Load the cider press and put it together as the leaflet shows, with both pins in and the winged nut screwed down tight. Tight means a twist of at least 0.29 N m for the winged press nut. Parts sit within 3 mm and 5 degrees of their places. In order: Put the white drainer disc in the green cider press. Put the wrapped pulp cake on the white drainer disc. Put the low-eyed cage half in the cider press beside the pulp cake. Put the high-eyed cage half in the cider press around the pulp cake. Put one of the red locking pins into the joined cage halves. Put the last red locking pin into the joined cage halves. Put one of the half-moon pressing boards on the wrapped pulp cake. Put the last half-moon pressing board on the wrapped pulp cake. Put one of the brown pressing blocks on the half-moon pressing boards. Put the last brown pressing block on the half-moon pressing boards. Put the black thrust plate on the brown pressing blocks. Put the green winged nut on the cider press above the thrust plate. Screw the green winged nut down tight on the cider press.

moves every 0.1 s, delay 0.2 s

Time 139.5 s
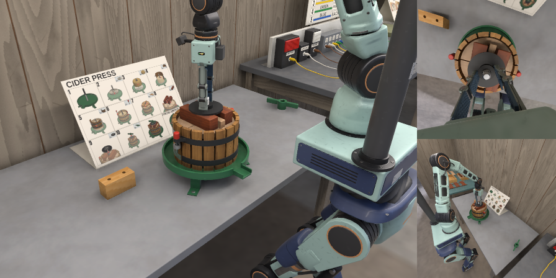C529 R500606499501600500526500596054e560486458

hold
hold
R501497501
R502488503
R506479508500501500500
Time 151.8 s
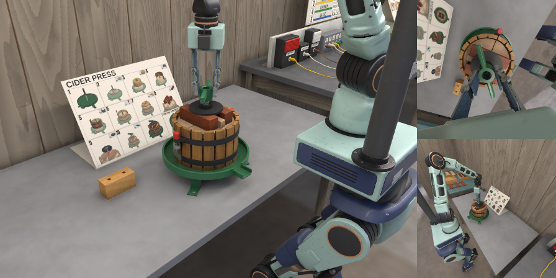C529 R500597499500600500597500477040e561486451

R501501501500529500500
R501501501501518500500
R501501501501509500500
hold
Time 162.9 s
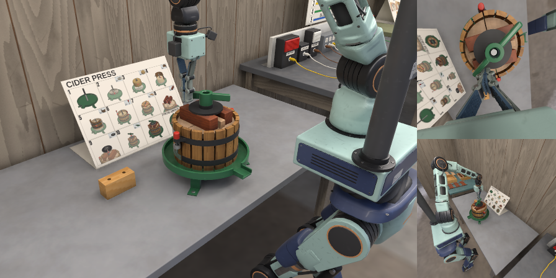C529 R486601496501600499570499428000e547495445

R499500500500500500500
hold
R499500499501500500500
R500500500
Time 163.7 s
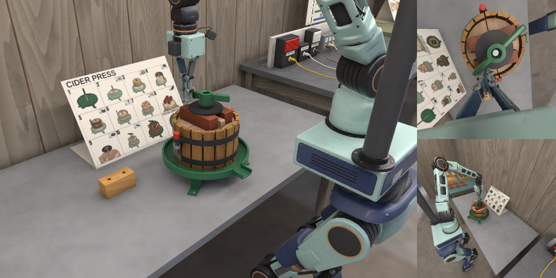C529 R486601497501600500570499428000e546495445

R501479496
R500484498
R500491500
R500497500500500500500
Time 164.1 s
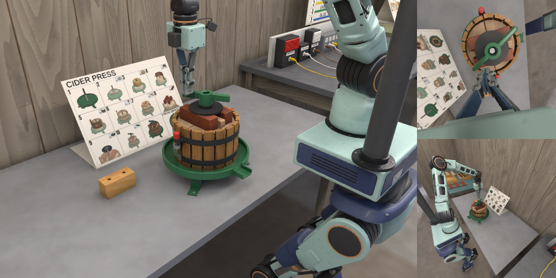C529 R486594495501600500570500428000e550493445

hold
hold
R501490500500500500540
R505479502500500500540
R515470506500500500540
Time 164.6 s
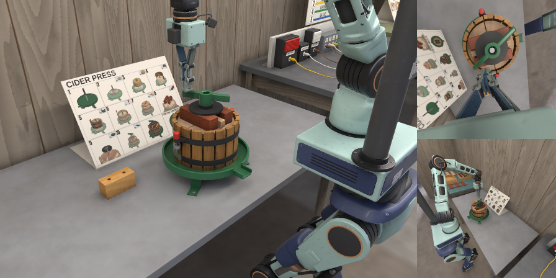C529 R486593495501600500570500428000e551493445

R524467509500500500540
R531470512500500500540
R532479513500500499540
R525487510500500499540
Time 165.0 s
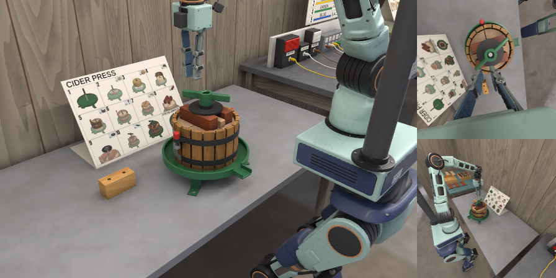C529 R492581498500600500570500428029e560487447

R516493506500500499540e514495505
R508497503500500499538e505498501
R503499501e500500499
hold
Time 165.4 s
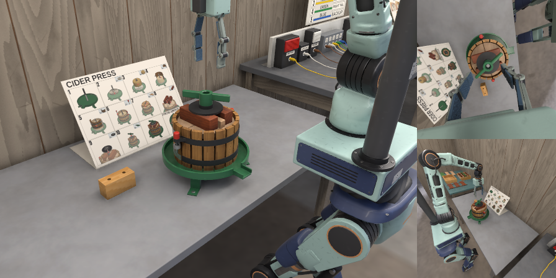C529 R502574502500600500570500428087e572483452

R500500500
hold
hold
hold
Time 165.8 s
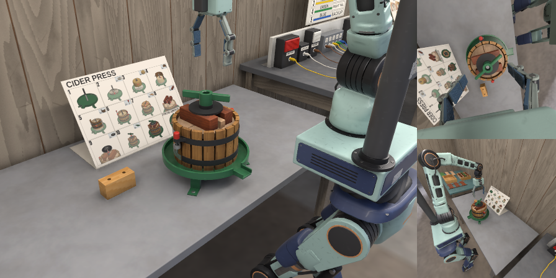C529 R503574502501600500570500428110e572483452

hold
hold
hold
hold
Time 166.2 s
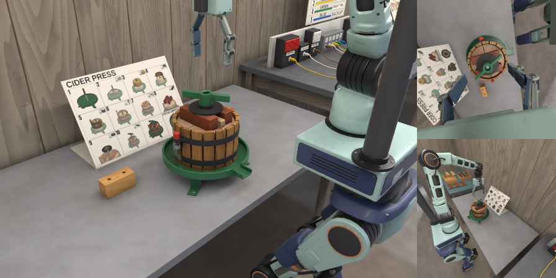C529 R503574502501600500570500428110e572483452

hold
hold
hold
hold
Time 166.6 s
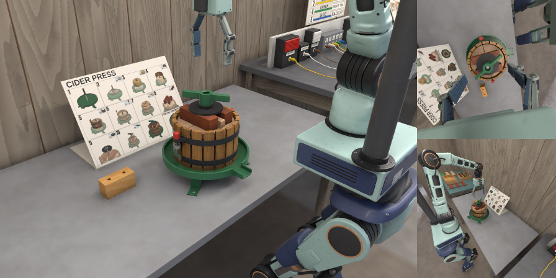C529 R503574502501600500570500428110e572483452

done
